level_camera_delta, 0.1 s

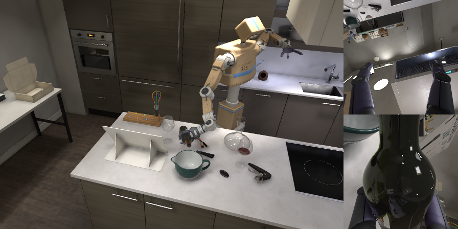R 79 1057 1336, -86 51 -7, -51 -82 25, 16, tips 0 -22 144, 0 10 139. L 997 630 1943, -19 7 -98, 96 -20 -20, 126, tips 0 75 146, 0 -74 147. Base. Camera 1190, 1 53 85, 100 -2 0

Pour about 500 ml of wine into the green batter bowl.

R501497500502500499485t500534484i500469484 L500500501500500500500
